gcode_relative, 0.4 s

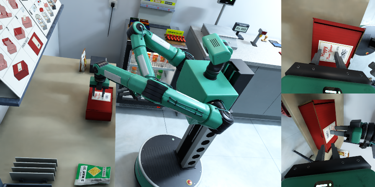R 525 -113 128, 77 -35 -53, 54 -10 84, 22. L 657 -134 92, 2 0 -100, -99 15 -2, 45. Base. Camera 799 865 1052, -29 -69 -66, -96 21 20

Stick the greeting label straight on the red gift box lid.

T1 G91 G1 X-8.0 Y-52.6 Z23.6 A0.5 B2.0 C0.0 S38.5
T2 G91 G1 X-13.8 Y1.5 Z15.4 A0.0 B0.4 C0.1 S54.0
